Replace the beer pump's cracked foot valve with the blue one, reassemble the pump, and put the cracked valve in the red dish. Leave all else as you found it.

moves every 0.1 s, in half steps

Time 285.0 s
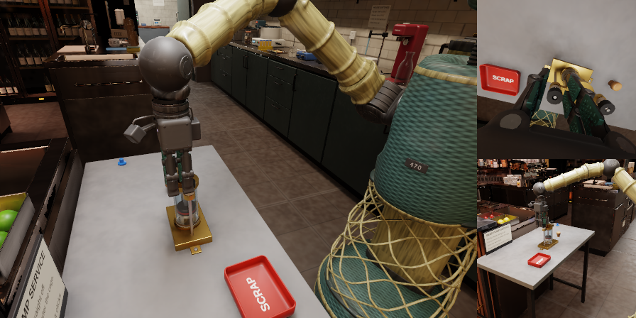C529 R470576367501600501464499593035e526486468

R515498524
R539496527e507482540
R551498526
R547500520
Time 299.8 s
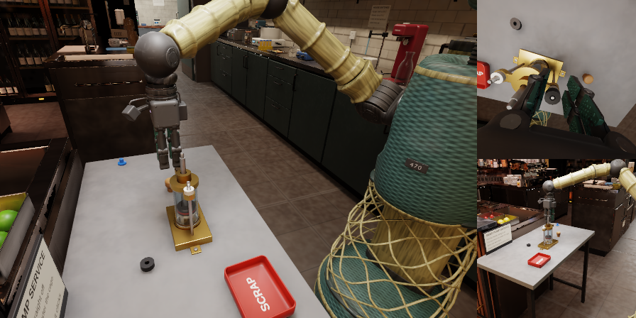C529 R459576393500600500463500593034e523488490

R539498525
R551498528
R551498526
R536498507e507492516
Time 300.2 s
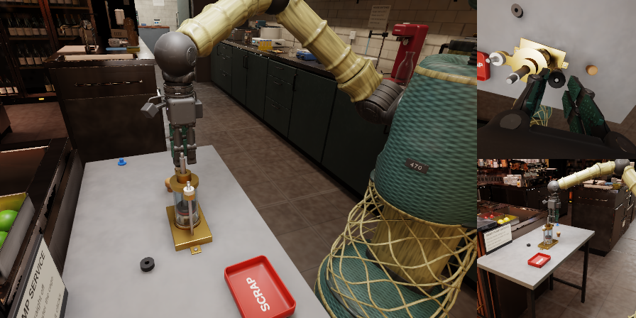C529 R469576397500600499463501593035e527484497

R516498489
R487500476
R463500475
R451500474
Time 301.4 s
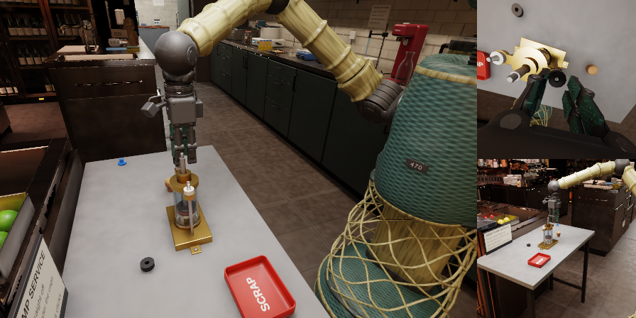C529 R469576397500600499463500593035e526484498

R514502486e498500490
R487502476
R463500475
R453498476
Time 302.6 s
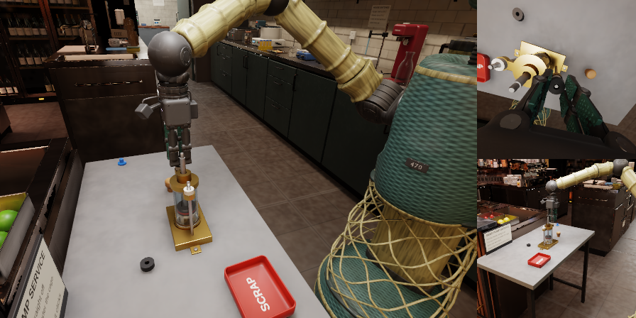C529 R465576394500600500460500592025e525486494

R500500500500488500500
R502496500500486500500
R502494500500486500500
R500494500
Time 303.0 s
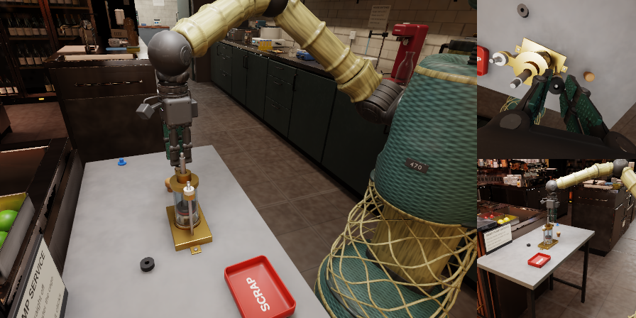C529 R465575395500600500452500588025e524487495

hold
hold
hold
R502478500
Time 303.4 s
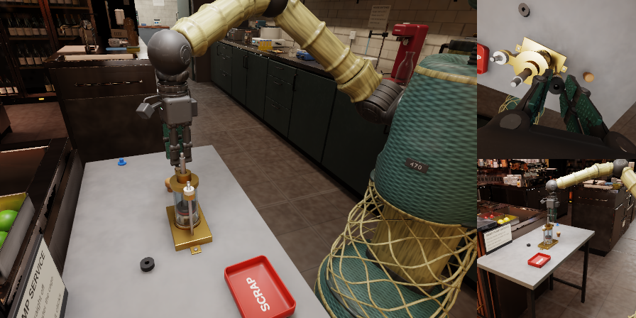C529 R465575395500600500451500587025e524487495

R502460504
R505456526500504500500e511490528
R510468550500506500500e512494552
R514488578500506500500
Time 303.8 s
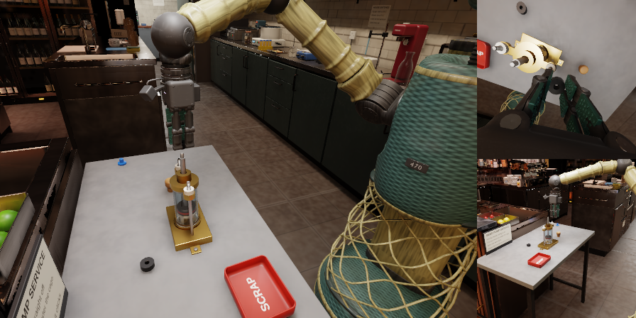C529 R466567402499600500454500589025e527485501

R517506595500504500500
R517528595502506498500
R513550582502506498500
R508576554502506500500
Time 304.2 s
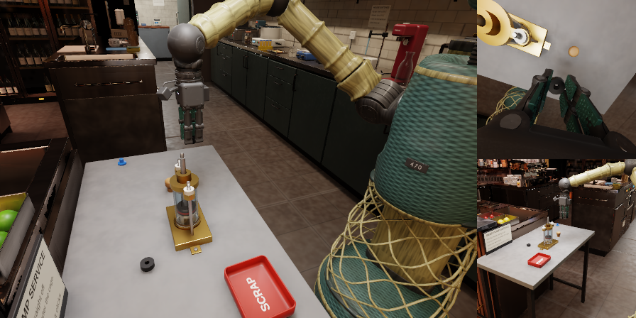C529 R469575421500600500457500590025e530486519

R505594530500506500500
R504604510500506500500e476534501
R502606502500506500500e470536491
R500604500500504500500
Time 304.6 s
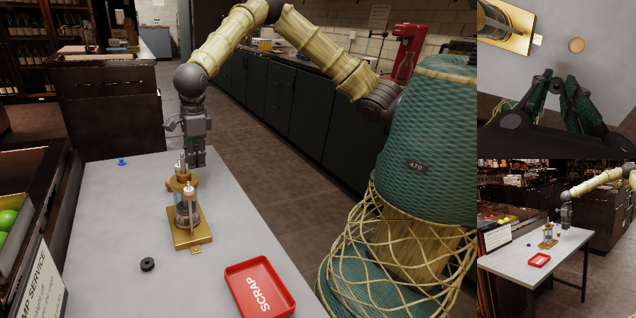C529 R470597423500600500461500592025e525493520

R500598500500504500500
R502584498500504500500
R502564500
R502540500
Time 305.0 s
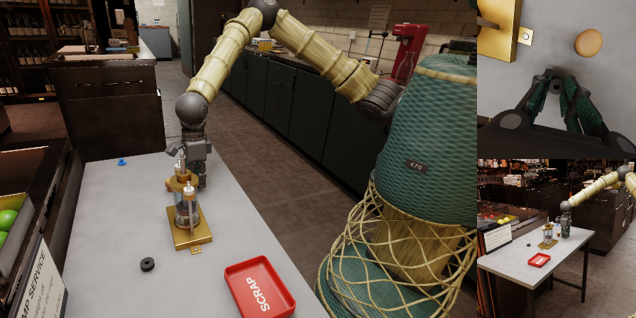C529 R470614424501600501463500593025e521498516

R502522500
R502510500
R502508500500500500511
hold
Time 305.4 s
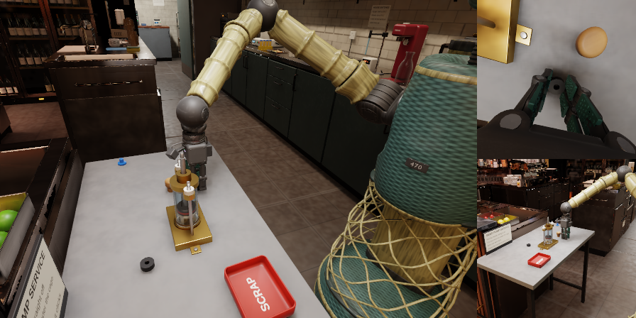C529 R470616424500600500463500593033e520499515

hold
hold
hold
hold
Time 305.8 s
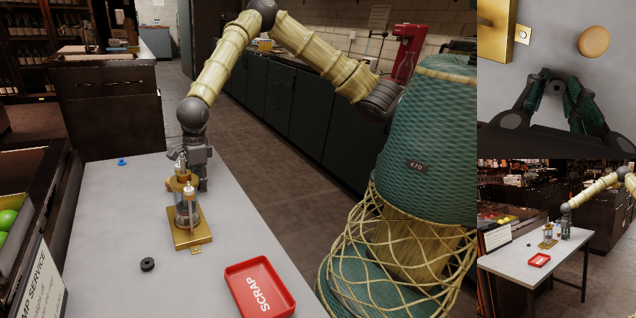C529 R470617424500600500463500593036e520499515

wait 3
R500498498
hold
R502500498
hold
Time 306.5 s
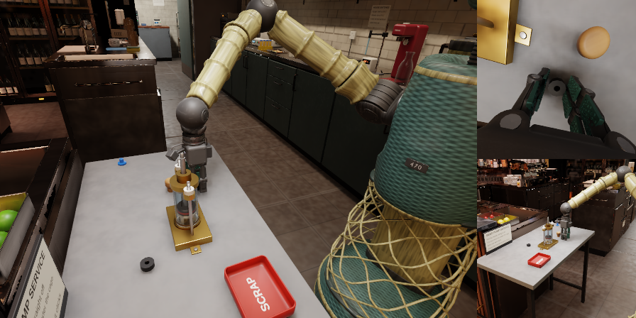C529 R470617423500600500463500593036e520499515

hold
hold
R500478500e506496510
R502458498e511490516
R510446496e516482515
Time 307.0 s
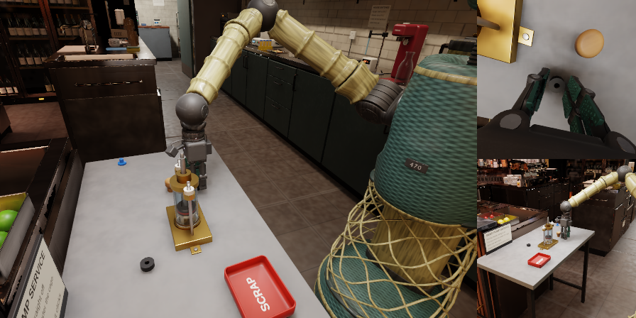C529 R470612423500600500463500593036e521498517

R520446495500500502530e520474515
R530456491496500510500
R536468487491500520500
R538474485489502534500
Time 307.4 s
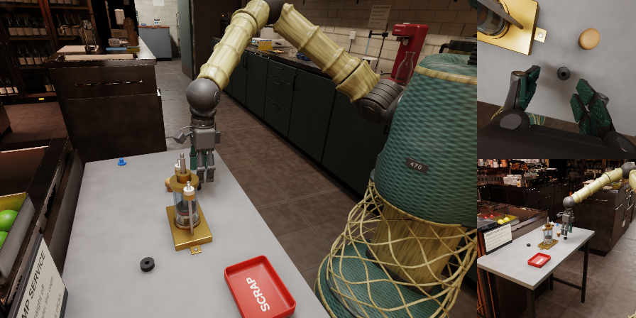C529 R476603422493600497463500593066e526492521

R539476481485502544500e552440510
R539476475483500545500
R535480471481498545500
R529486467483498543500e550430448
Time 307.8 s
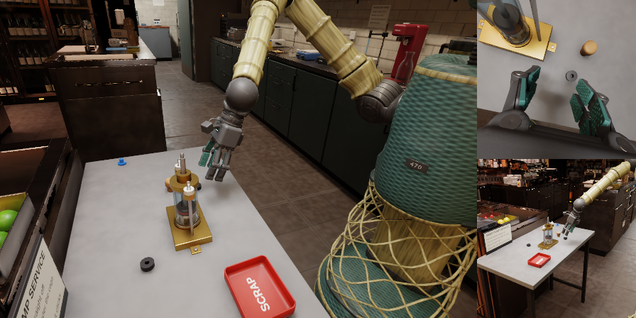C529 R483599417460591485464500593066e538477519

R525492465485500540500
R521494463485500540500e487508482
R517498459483500541500e454546501
R513496456481500545500e444556488
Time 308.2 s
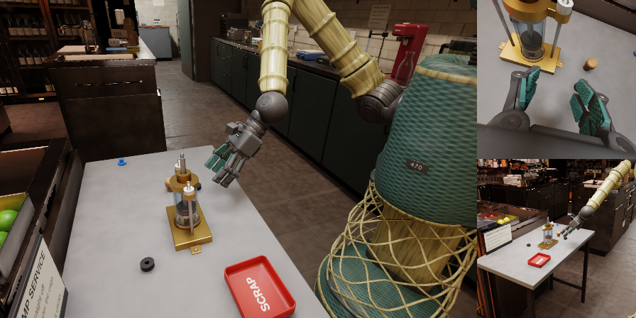C529 R488597409436573475464499593066e537476513

R516494450480500547500e443552464
R520492447483500543500e448544444
R516496448487500534500
R506498450491500522500
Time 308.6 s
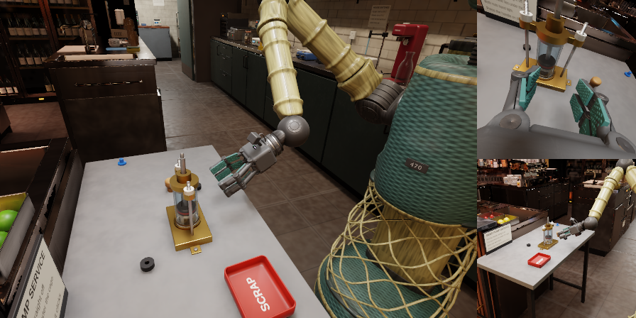C529 R492596398418547468464500593066e527485502

R492500450496500512500
R477502455
R469504467
R473502481e490512496
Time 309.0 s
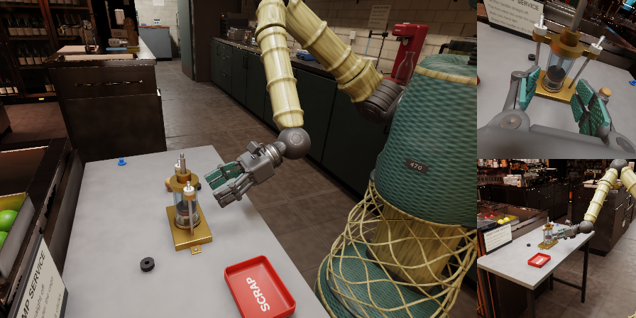C529 R489597389415542467464500593066e524486491

R486500494e492510506
Re498504504
hold
hold
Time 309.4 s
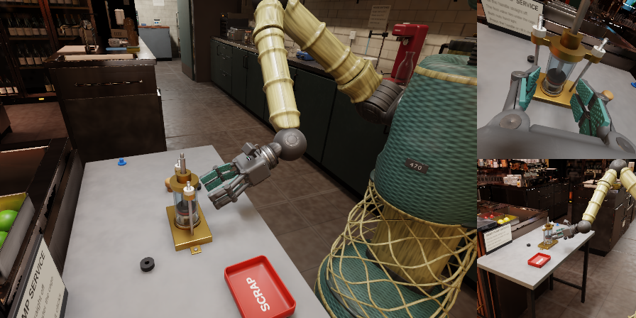C529 R486597388416542467464500593066e524487491

R486504496
R470508491
R460510485
R458510485
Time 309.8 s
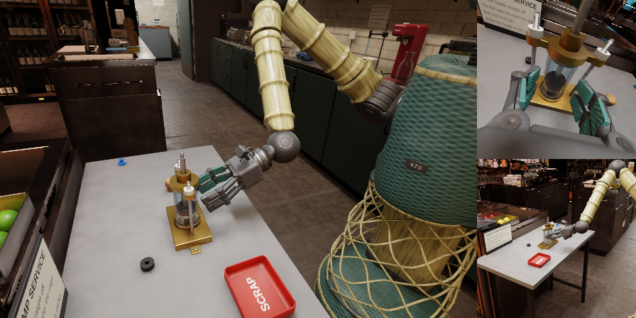C529 R480598386415542467464500593066e522489490

R460510485
R462508485
R466506485e488514498
R474504489e490514500
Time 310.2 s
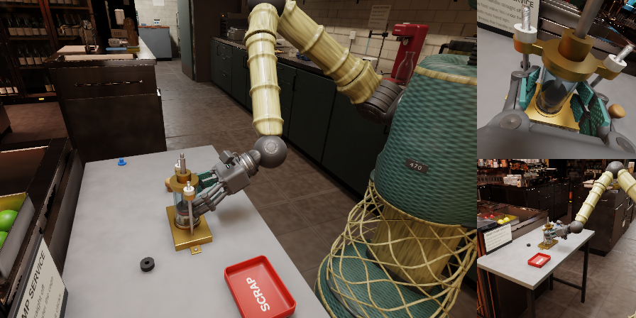C529 R472600383416542467464500593066e520491488

R486502494e496506500
R496500498500498500460e498502500
R500500498500498500460e498500500
R500502500500500500460
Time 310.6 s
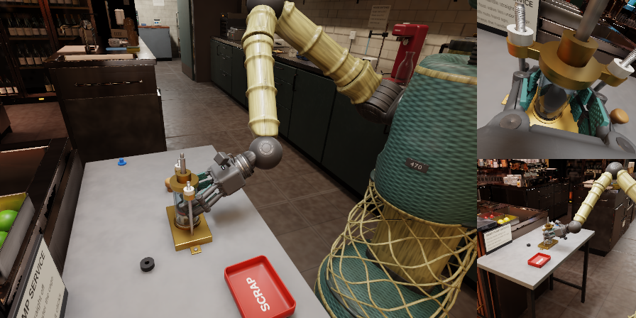C529 R470601382416542467463500593057e520492488

R500502500500500500460
R500502500500500500490
R500502500500500500490
R500502500500500500490
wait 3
R500486500
R500470500
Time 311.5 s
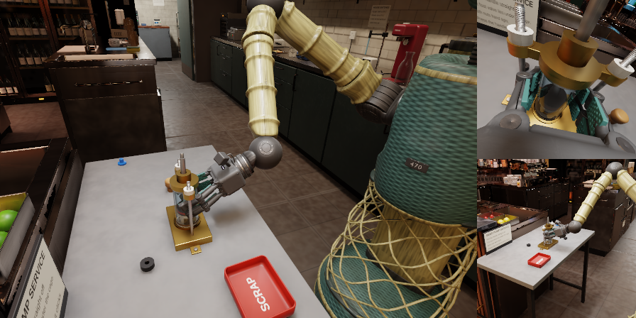C529 R470600382416543467463500593057e520492488

R502454498
R504448498
R504446500e521474521
R504450502
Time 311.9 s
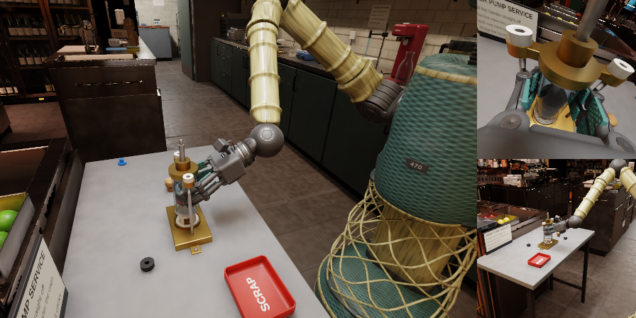C529 R470591382416543467463500593057e524486491

R518458509
R536468511
R556484514
R566494510e510490500
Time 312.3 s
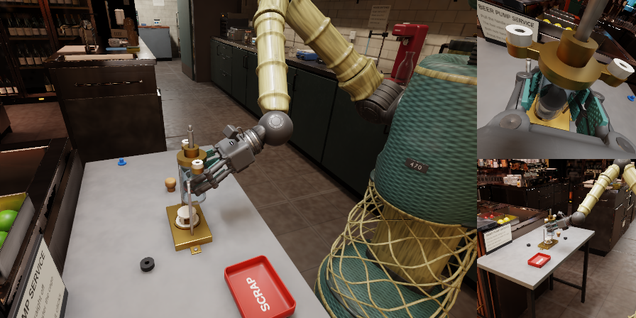C529 R477585384416543467463500593057e529481494

R563500484
R550500454
R538500431
R534498427e505498420
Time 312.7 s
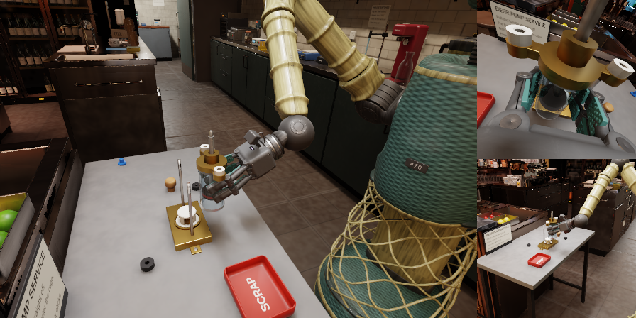C529 R488585376416543467463500593057e530479484

R530496429e504502426
R526498429e506502428
R512500426e506506430
R498504426e502514432
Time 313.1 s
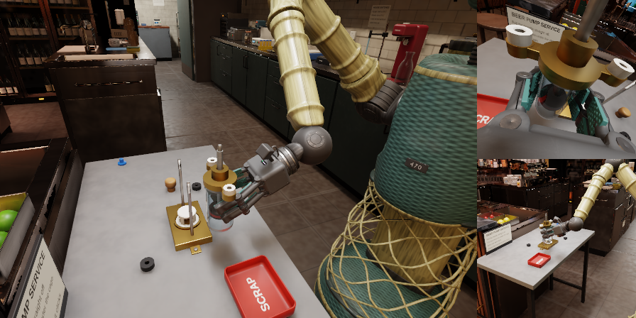C529 R492585363416543467463500593057e531479468

R478508431498500502500e496522442
R468516439e490528448
R470534451e483536453
R477550465e479542455
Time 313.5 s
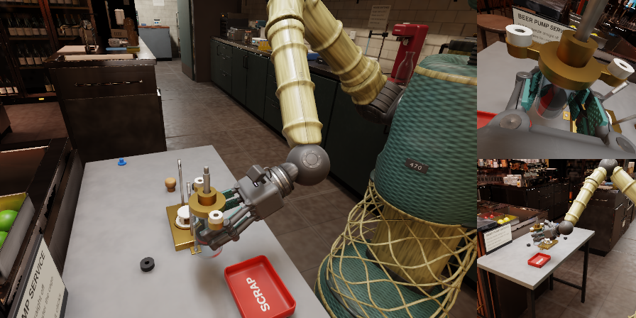C529 R487590347416542467464500593057e529485455

R487562484e477544463
R496564496e479542471
R500552502e483534479
R502534502
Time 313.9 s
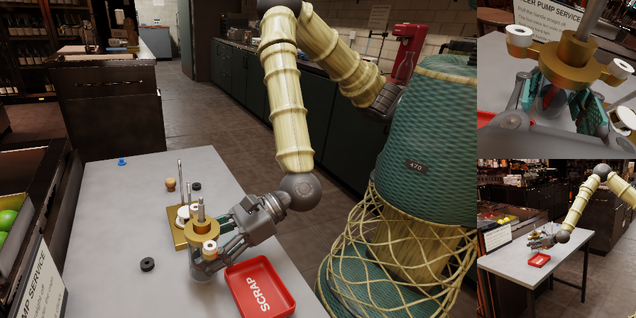C529 R485603345416542467464500593057e525494448

R502520502
R502512500
R502506500
R500508500500500500518
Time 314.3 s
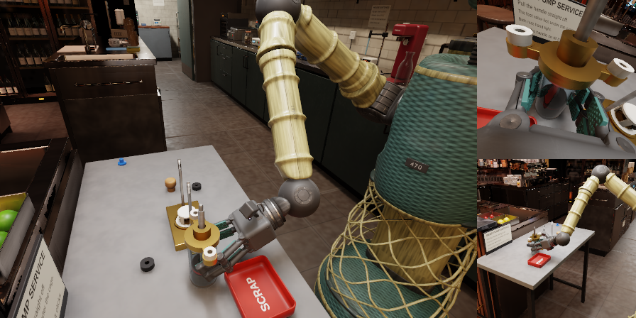C529 R485607345416542467464500593057e524496447

hold
hold
hold
hold
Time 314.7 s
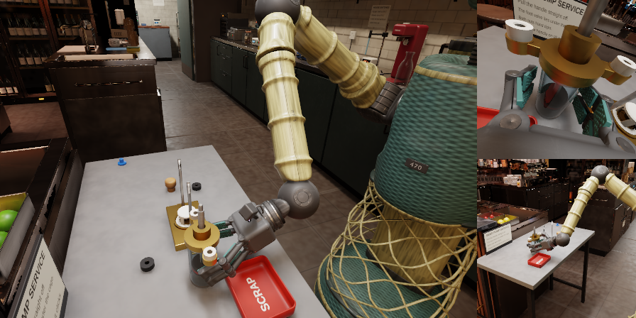C529 R485608345416542467463500593075e524496446

hold
hold
hold
R520494509
R543488517e508484508
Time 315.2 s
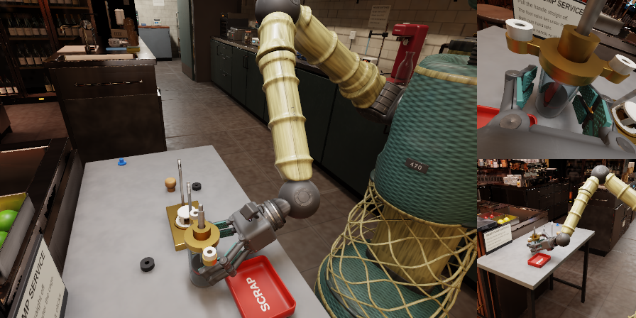C529 R485608345416542467464500593075e525496447

R567480526e514476510
R581478533e518468511
R583478539e522466511
R573478542e520468515
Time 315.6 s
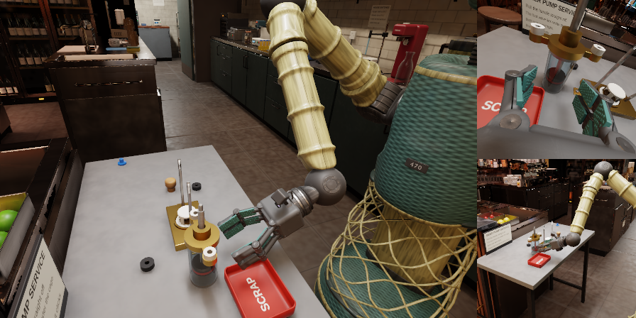C529 R502603352416542466463500593075e528489449

R545484545502500496500e509474530
R514488548504500490479e500478550
R492494552509502480500e496480572
R484498552513502470500e495480588
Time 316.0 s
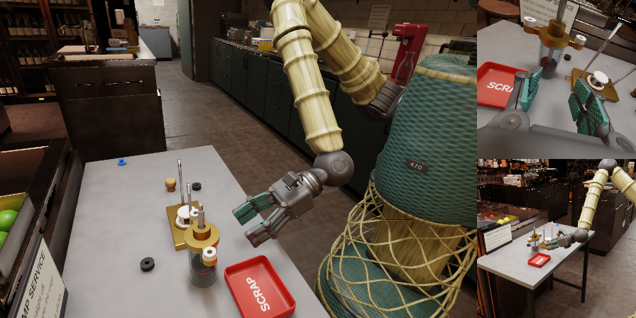C529 R507600363419549468463500593054e529484459

R480498549515500464500
R480496547515500462500
R480496549515500460500
R482498549515500460500e503490580
